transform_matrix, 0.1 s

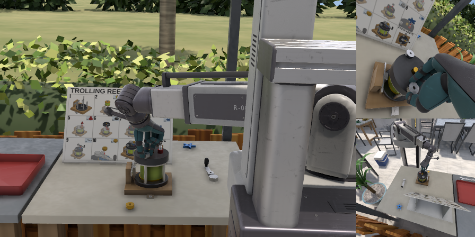R 446 447 139, 0 0 -100, 90 -44 0, 18, tips 15 30 122, 23 63 123, 6 63 122, -8 28 65, -17 31 57. Base. Camera -757 324 621, 96 2 -29, 3 -100 3
matrix: 0.442 0.897 -0.003 0.446 0.897 -0.442 0.005 0.447 0.003 -0.005 -1.000 0.139; gripper: 0.018; thumb: 0.015 0.030 0.122; index: 0.023 0.063 0.123; middle: 0.006 0.063 0.122; ring: -0.008 0.028 0.065; little: -0.017 0.031 0.057
base: 0.000 0.000 0.000

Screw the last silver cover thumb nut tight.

matrix: 0.798 0.602 0.001 0.448 0.602 -0.798 -0.002 0.447 -0.001 0.002 -1.000 0.139; gripper: 0.004; thumb: 0.015 0.032 0.122; index: 0.023 0.062 0.123; ring: -0.008 0.028 0.066
